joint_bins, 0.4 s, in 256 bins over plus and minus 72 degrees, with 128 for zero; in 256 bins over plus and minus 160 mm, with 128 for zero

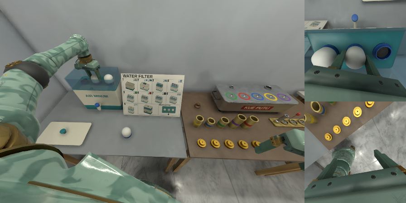R joints 94 72 -88 124 -126 110 -163, 384 -319 270, 0 0 -100, 0 -100 0, 110. L joints 82 62 -71 49 116 -110 -152, 500 604 241, 0 0 -100, -13 99 0, 56. Torso joints 344. Base. Head 24 48. Camera 134 31 639, 61 27 -74, 41 -91 0

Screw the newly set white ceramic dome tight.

128 128 128 128 128 128 128 255 130 128 125 127 129 129 114 107 128 128 128 128 128 128
